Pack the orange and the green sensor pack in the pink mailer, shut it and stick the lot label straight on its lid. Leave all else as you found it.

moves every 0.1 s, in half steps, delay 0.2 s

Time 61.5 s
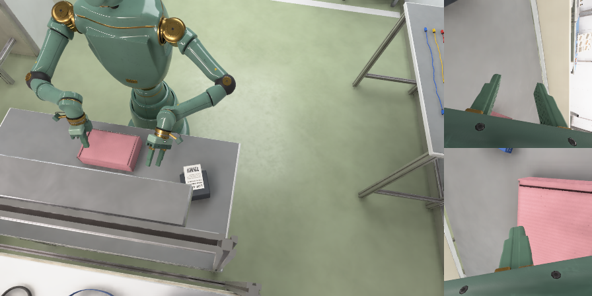C565 R363780376493586449472548583000e310755445 L442786364477549416458417463050e516753451

R500488490485412570500 L629482564481436532500
R502490506501410562500 L611480560482448524500
R500490522515410552500 L585484547484462514500
R493490538529410542500 L550490527490476506500
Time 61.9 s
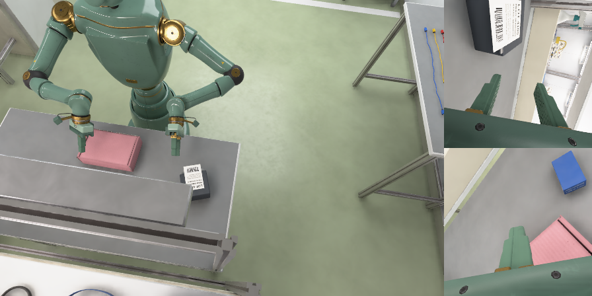C565 R362778372490570429413528541000e304751446 L466783376507536407498407464050e525751465

R489488552539412533500 L522498508
R487484556542422519500 L506500500
R489482552538440509500
R495488534524464502500
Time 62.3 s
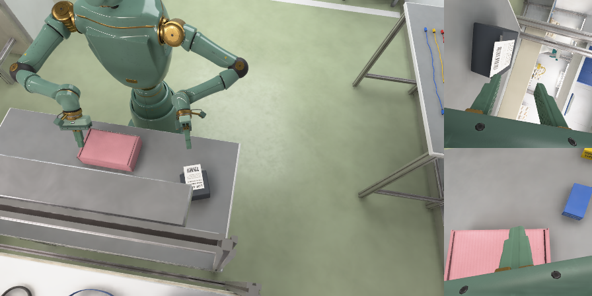C565 R361775380508584446402498483000e295742448 L475781381518530406507405470050e526750468

R500496516
hold
R500498502
hold
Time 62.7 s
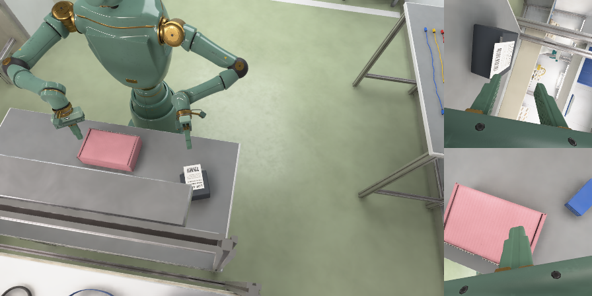C565 R360774386516590461408500461000e293740449 L475781381519530407506405470050e526750468

hold
L500500502
hold
hold
L500500502
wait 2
L502524488500500500485
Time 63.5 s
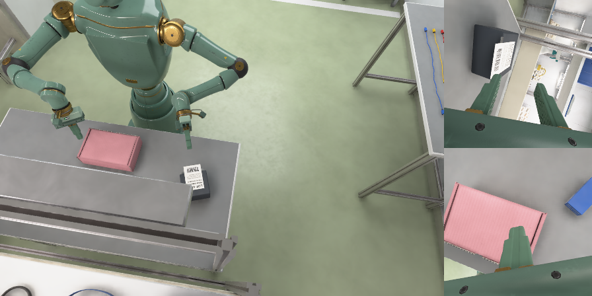C565 R359773386516591461408500462000e293740449 L475781381519530407506405470050e526750468

L506548476
L509564466
L507564464e482528484
R498498502 L507548464
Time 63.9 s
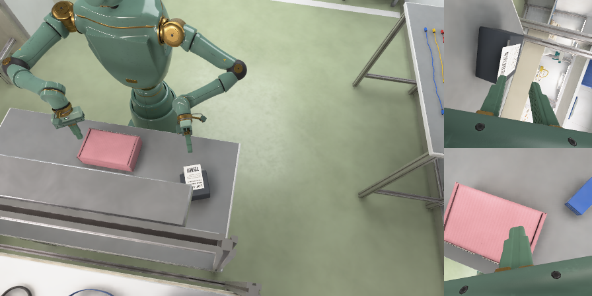C565 R360773386516591461408500462000e293740449 L476789377519530407506405470035e524754467

L507526466
L507512466
L507506466
L507502466
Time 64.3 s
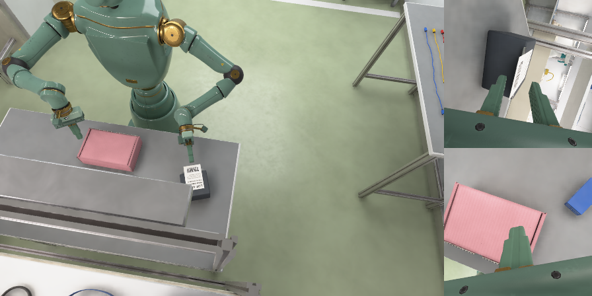C565 R359773386516591461408500462000e293740449 L478797370519530407506405470035e521758463

R500500500 L506500470
L504498482
hold
hold
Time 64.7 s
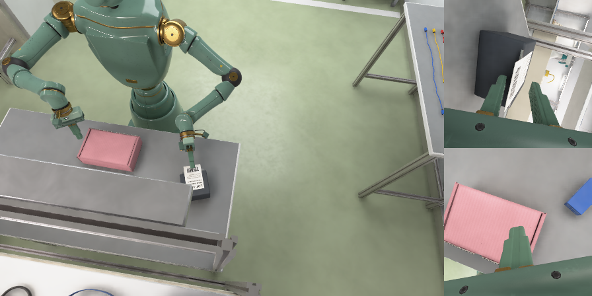C565 R359773386516591461408500462000e293740449 L479797363519530407506405470035e519759461

L500498502500500500465
hold
hold
hold
hold
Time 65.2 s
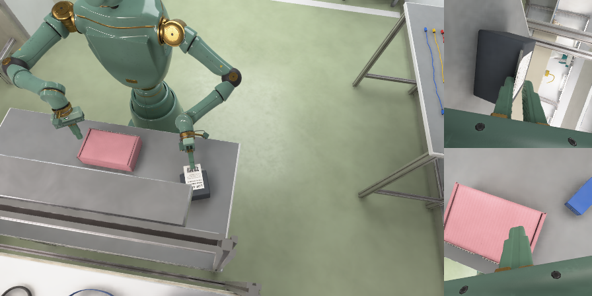C565 R359773386516591461408500462000e293740449 L479797363519531407506405470000e520759461

hold
R494498500 L500486498
R488498500 L502472498
R490498500 L502460496
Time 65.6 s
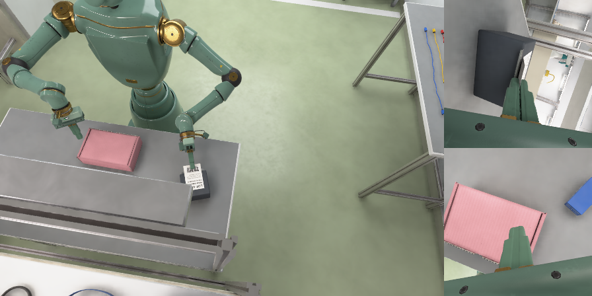C565 R359773386516591461408500462000e293740449 L479797363519531407506405470000e520759461

L500456500
L500444510
L496432520
L496432522
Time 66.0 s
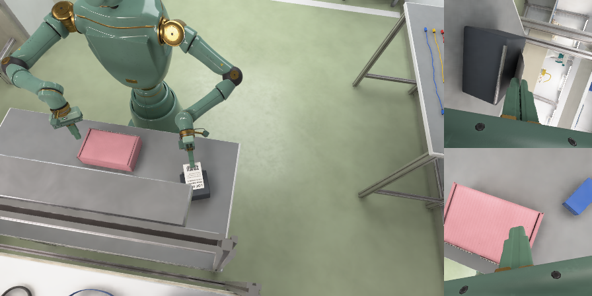C565 R358773386517591461408500462000e292740450 L479789363519531407506405470000e522755462

L490444520502500504500
L466468515510498518500
L432488515521498534500e481506468
R498500500 L398496522531500545500e465518451
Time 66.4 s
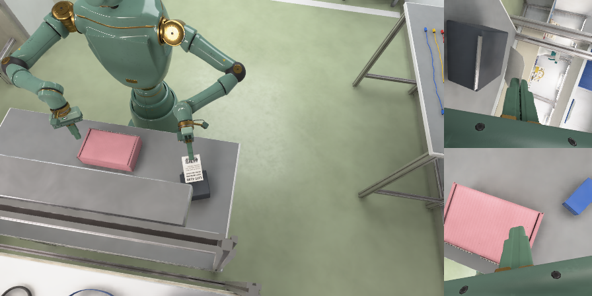C565 R358773386516591461408500462000e292740450 L477777367518532407509405469000e523751462

L375492532535502545500e451524439
L365490542535502537500e433530427
L365488544534502525500e417528419
L367488542524504506500
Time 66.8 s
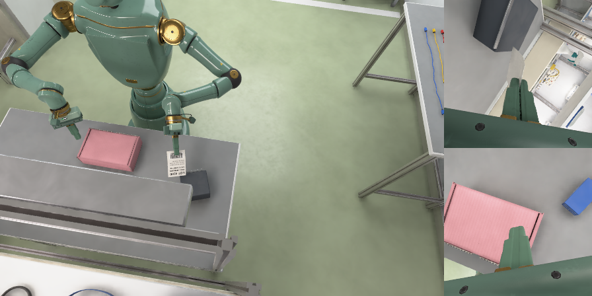C565 R358773386516591461408500462000e292740450 L455775372505555417535421450000e514755450

L369488538510506490500
L371490534486506474500
L374490528467508461500
L374496530451514459500e375530464
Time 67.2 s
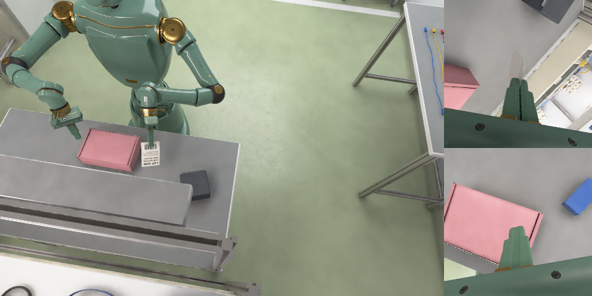C565 R358773385516591461408500462000e292740450 L428773381502565424534428439000e490761434

R500498502 L373504538445524463500e396514476
L375516548454532475500e418502483
L381524554472536488500e432492485
L399526554486534496500e446490489
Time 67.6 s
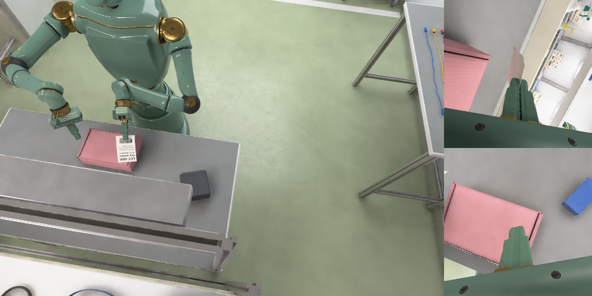C565 R357773386516591461408500462000e292740450 L402773387505535406505406466000e467766428

L423518547494528500500e460492493
L456510529500518502500e478494496
Le494496498
hold
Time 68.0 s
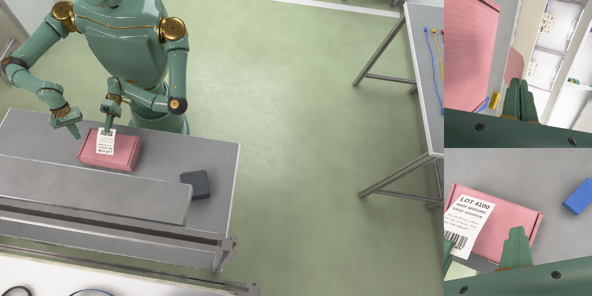C565 R357773386516591461408500462000e292740450 L382777397486525404496403475000e458764426

hold
hold
hold
R516510494 L502520496
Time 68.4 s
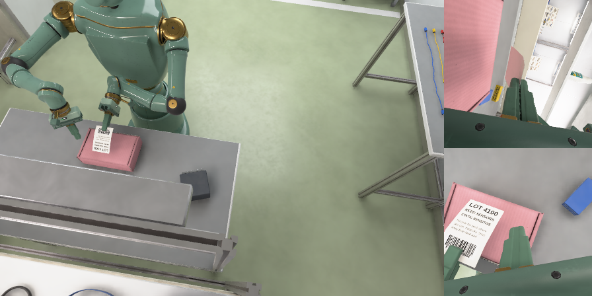C565 R358773386516591461408500462000e292740450 L381778398484526405496403474000e458764426

R534520489 L502540490500498500500
R550530483 L502548490
R556534479 L500544496e496504504
R560538477 L502540504e496506504
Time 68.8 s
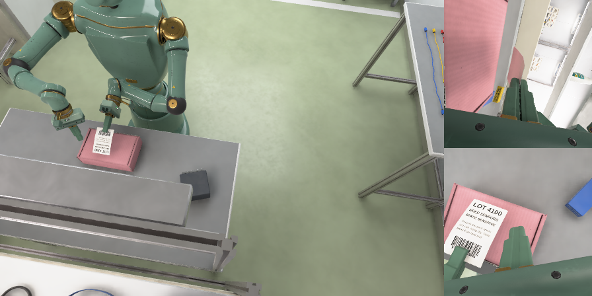C565 R362776384516591461408500462000e297742447 L382783396485526404497403475000e459765427

R560538477 L502536510e498512506
R552538481 L502532510e498516508
R542538485 L502528510e498512508
R526540490 L502526510e498510506
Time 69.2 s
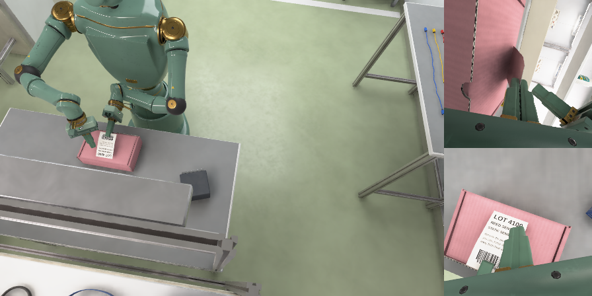C565 R374784379516591461408500462000e308746442 L382791397485526404497403475000e458767428

R514542496 L502524508e496508506
R506540498 L500514504
R502534500 L500504502
R500534500 L500498502
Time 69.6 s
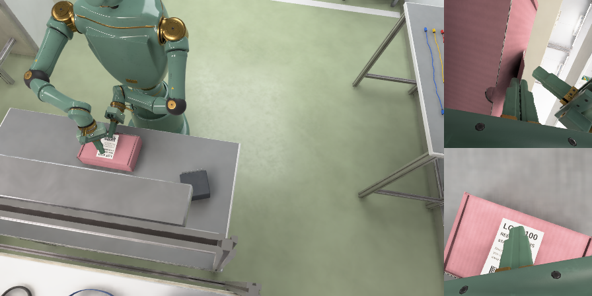C565 R379793377516591461408500461000e312751442 L382797399485526404497403475000e458769429

R500530500 L500496500500500500514
R500520502 L500494500500498500512
L500494500
L500496500500500500500
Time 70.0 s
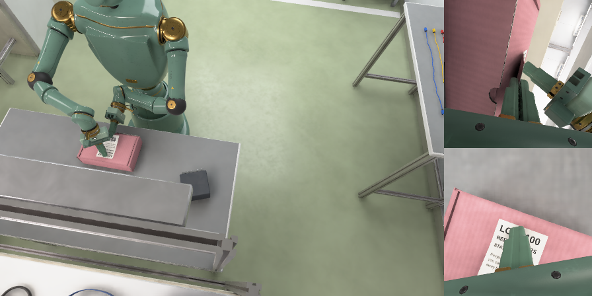C565 R379798377516590460408500462000e313754443 L382796399485526404497403475014e458769429

hold
hold
hold
hold
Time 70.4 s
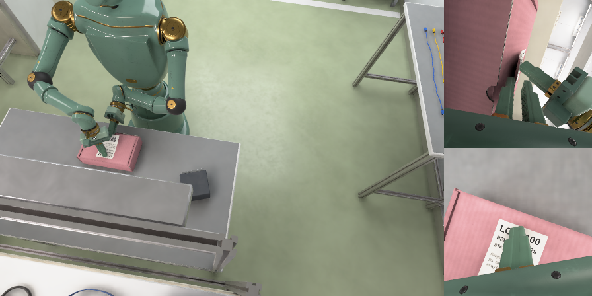C565 R379798377516590460408500462000e312754443 L382796399486526404497403475012e458769429

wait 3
L500498498
hold
L500500498
hold
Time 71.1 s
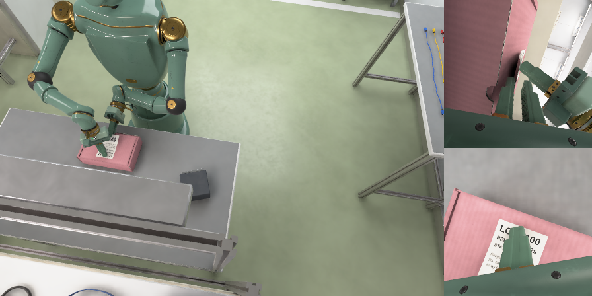C565 R379798377516590460408500462000e312754443 L382795399486526404497403475012e458769429

hold
hold
L504492522
L513484542
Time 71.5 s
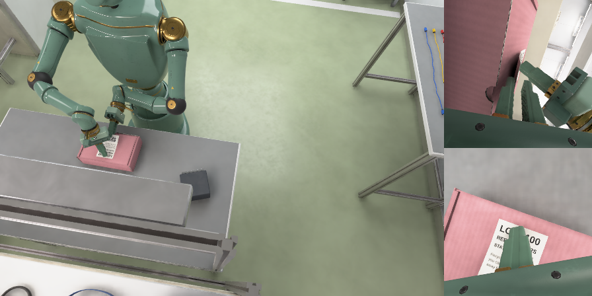C565 R379798377516590460408500462000e312754443 L382796399486526404497403475012e458769429

L539478539
R500512502 L568474517e562498503
R500500504 L598470498e594470495
R502488512 L612468486e612450496
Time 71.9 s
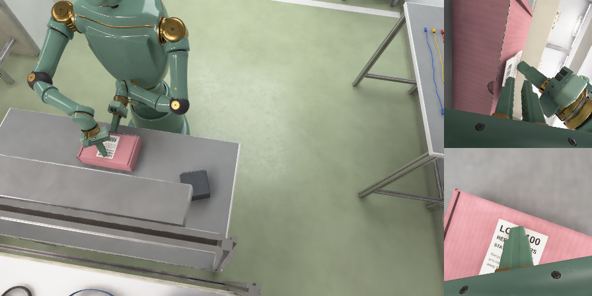C565 R379798377517590460408500462000e312754443 L390791405485526405497403474012e465772431

R505484538 L600472486e600446500
R509492562 L572480491
R507514550 L536488495
R502526522
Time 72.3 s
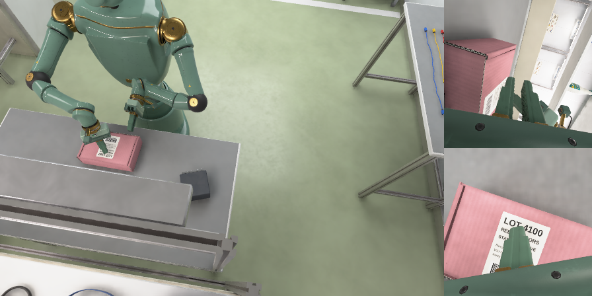C565 R380796384516590460408500462000e310753444 L409786403485526405497403474012e484762431

R502522504
R500512502
R500498504
R502486512 L502500498
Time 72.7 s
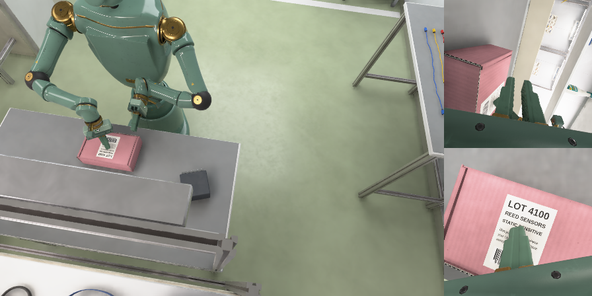C565 R380798386516590460408500462000e309755445 L411786403486526404497403475012e486761431

R507484538
R509492560
R507514548
R504526522
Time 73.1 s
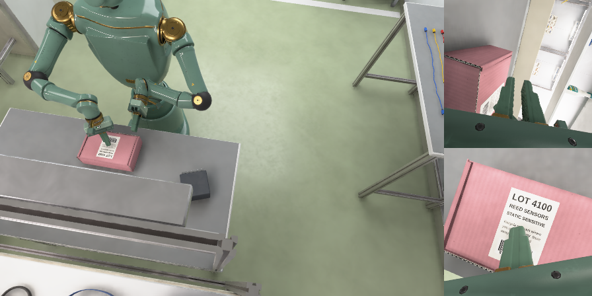C565 R382796393516590460408500462000e307754445 L411786403486526404497403474012e486761431

R502522504
R500512502502500500500
hold
hold
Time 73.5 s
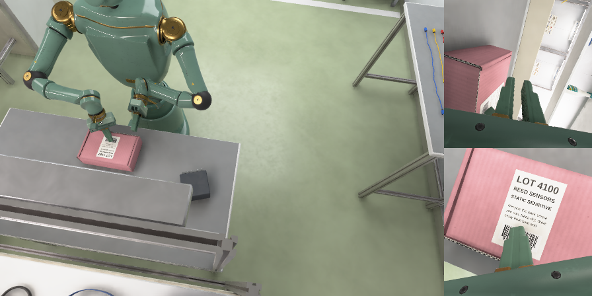C565 R382799396516590460408500462000e306755446 L411786403486526404497403475012e486761431

R500486502
R494458504
R474428508
R448420517500500500540
R420424525500500500540
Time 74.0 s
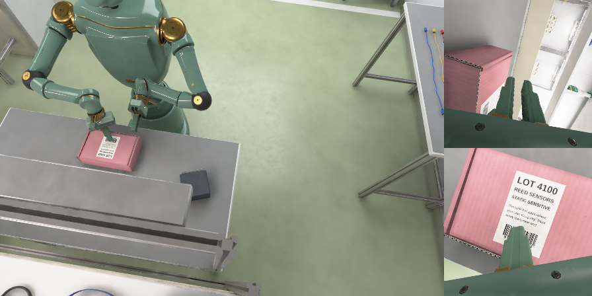C565 R381793396516590461408500462000e304750445 L411786402486526404497403474012e486761431

R400430526500500500540
R392434528502500502540
R396438528502500502540
R418452523502500500516
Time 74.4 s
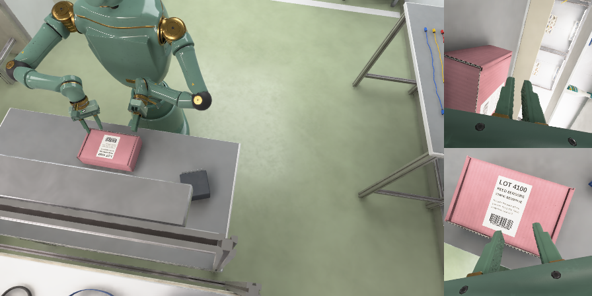C565 R364778401517590460408500462057e287741454 L411786403486526404497403474012e486761431

R442466517
R470484510
R490494502500500502500
R500498500
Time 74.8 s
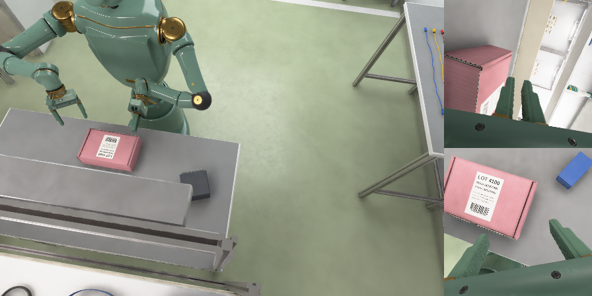C565 R348769405517590461408501462088e278736462 L411786403486526404497403474012e486761431

hold
L502498500
L518496494
L538492485500500500540
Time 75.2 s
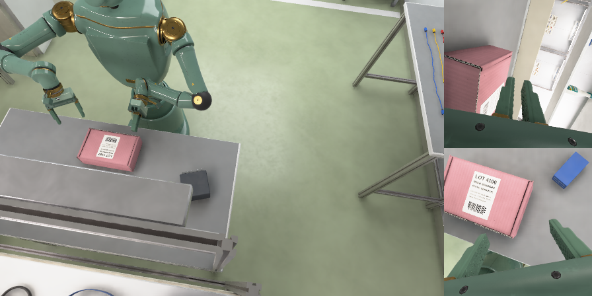C565 R348769405516591461408500462088e278736462 L411786403486526404497403474012e486761431

L560488473500500500540
L577484463500500500540e578424519
Re502508500 L585484461500500500532e582420529
L581484465e577430539
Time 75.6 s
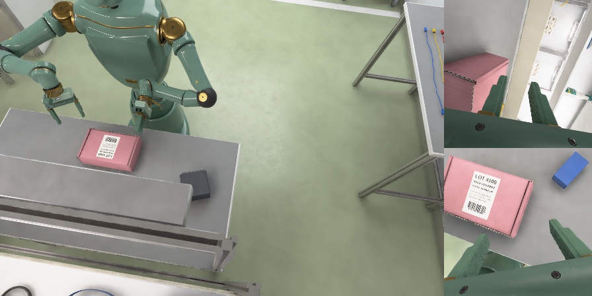C565 R348769405516591461408500462088e278736462 L420784398486526404497403475057e498751434

L562488473
L542490481
L522496490
L508498498
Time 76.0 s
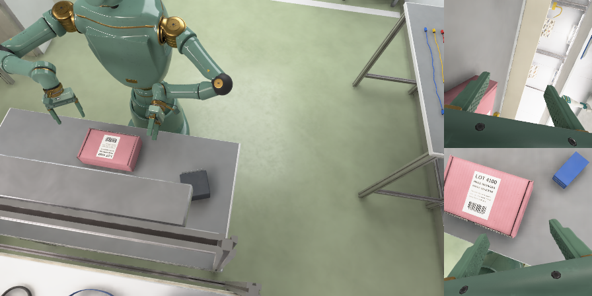C565 R348769405516591461408500462088e278737462 L435781392486526404497403475080e511740441

hold
hold
hold
hold
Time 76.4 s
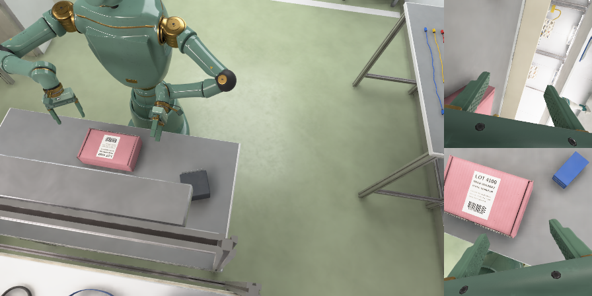C565 R348769405516591461408500462088e278737462 L437781391486526404497403474080e512740442

hold
L500498502
hold
hold
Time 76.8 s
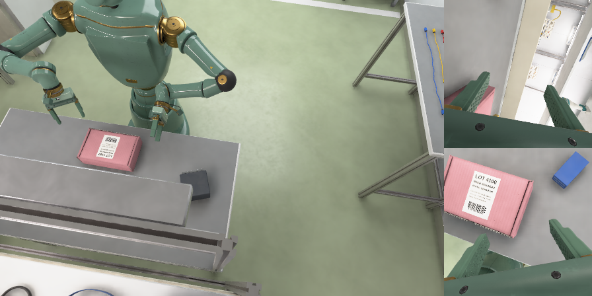C565 R348769405516591461408500462088e278737462 L437781391486526404497403474080e512740442

hold
hold
hold
hold
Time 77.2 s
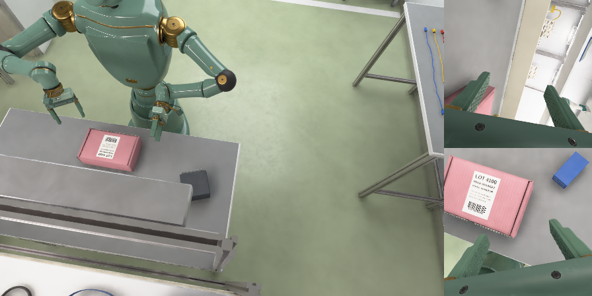C565 R348769405516591461408500462088e278737462 L437781391486526404497403474080e512740442

done
